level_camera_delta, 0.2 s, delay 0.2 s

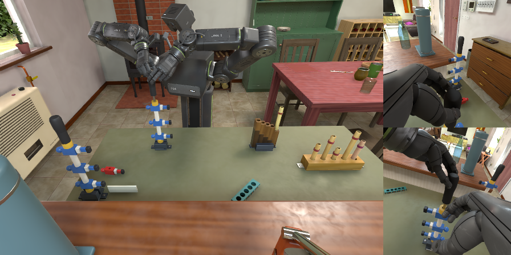R -171 319 855, 44 89 -10, -18 -2 -98, 39, tips 12 14 105, 20 65 105, 5 65 105, -8 34 55, -18 33 50. L -160 291 747, -67 74 11, 17 1 98, 23, tips 13 -21 105, 20 -56 105, 5 -56 106, -9 -36 47, -18 -35 42. Base. Camera 643, -1 58 82, 100 3 0

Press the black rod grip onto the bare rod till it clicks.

R500500500t500499499r500500500l500500500 L499514500500500500484t504465485i498518494m500517493r500500501l500500501 B500500500
